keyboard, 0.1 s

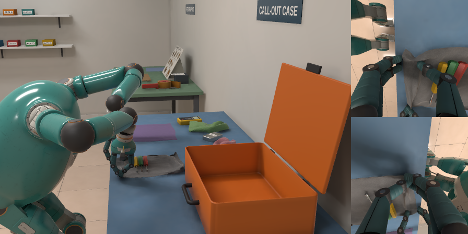R -212 594 1352, -17 97 18, -98 -14 -14, 0, tips 0 -3 145, 12 -4 144, -12 4 147. L -245 601 1511, 0 100 -1, 99 0 15, 30, tips 0 24 145, 12 -23 146, -12 -23 146. Base. Camera 1419, 0 27 96, 100 1 0

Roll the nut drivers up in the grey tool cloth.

-
